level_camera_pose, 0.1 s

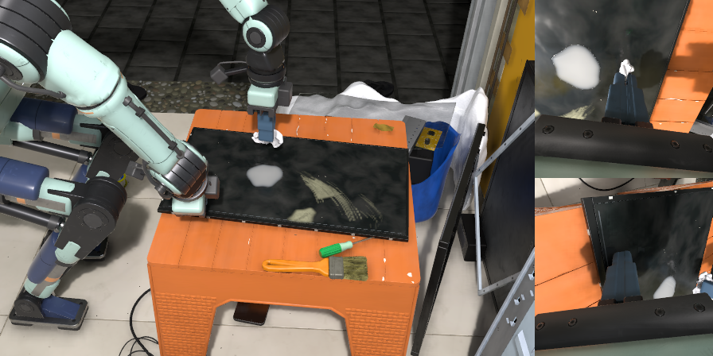R -126 773 836, 3 82 58, 4 -58 82, 0. L -3 738 984, 0 100 0, 23 0 97, 2. Camera 1158, 0 65 76, 100 0 0
R469693459503582558504442582000 L499685496500600500523500597002

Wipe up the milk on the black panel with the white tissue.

R469694459503582557504443582000 L500690491500600500523500597000
